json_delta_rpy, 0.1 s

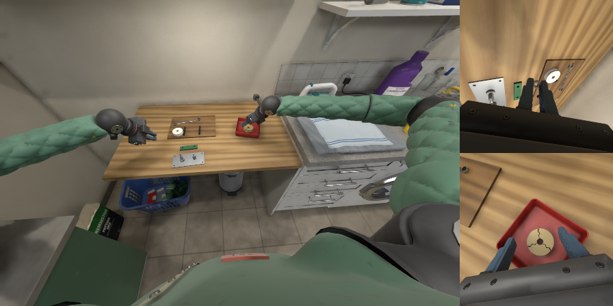R 801 -289 63, 53 26 -81, 43 -90 0, 78. L 743 215 111, 43 -33 -84, 87 -11 49, 12. Base. Camera 138 -19 628, 62 -15 -77, -23 -97 0

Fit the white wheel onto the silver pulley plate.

{"right": {"position": {"x": 2.5, "y": 16.1, "z": 8.5}, "rotation": {"roll": 0.0, "pitch": 0.0, "yaw": 1.6}}, "left": {"grip": 0.00}}
